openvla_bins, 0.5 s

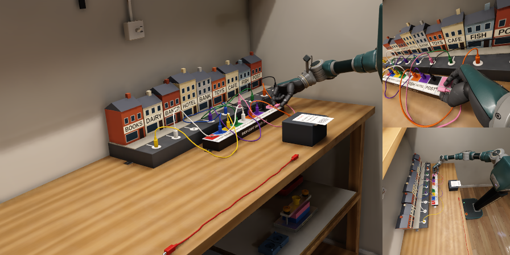R 348 -96 1758, -43 81 -41, -80 -13 58, 9, tips 15 30 124, 15 63 126, 6 44 74, -10 40 65, -21 39 59. Base. Camera 550, -8 -94 -32

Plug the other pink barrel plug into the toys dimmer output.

128 130 128 128 128 128 24 128 128 128 128 129 127 128 128 128 128 128 128 128 128 128 128 128 128
